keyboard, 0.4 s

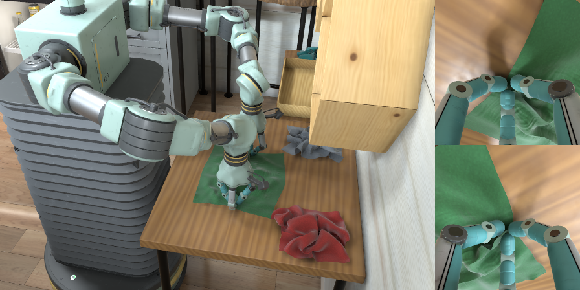R 46 833 816, 0 100 0, -95 0 -32, 7, tips 0 -13 144, 9 5 143, -9 5 143. L 100 833 1039, 1 100 0, 75 -1 -67, 6, tips 0 13 144, 8 -5 143, -9 -5 143. Base. Camera 846, 0 62 79, 100 0 0

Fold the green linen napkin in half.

R> s2 x7 thumb 0 3 0 index -3 -2 -1 middle 3 -2 -1 L> w2 x6 thumb 0 -1 0 index -2 2 -1 middle 1 0 0
